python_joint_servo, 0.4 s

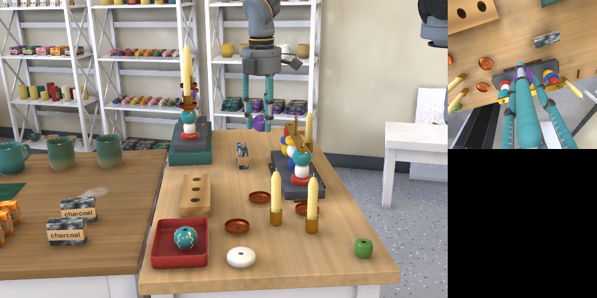R joints -8 1 55 83 -13 48 -83, 653 78 159, 1 0 -100, 97 -22 1, 46. Torso joints 873. Base. Camera -155 914 519, 71 -61 -35, -66 -75 -3
arm.servo_j([-0.147, 0.023, 0.967, 1.442, -0.219, 0.845, -1.444])
arm.gripper.move(0.046)
torso.move(0.873)
base.move(0.000, 0.000, 0.000)

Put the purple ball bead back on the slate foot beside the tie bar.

arm.servo_j([-0.084, 0.060, 0.714, 1.730, -0.210, 0.814, -1.573])
arm.gripper.move(0.045)
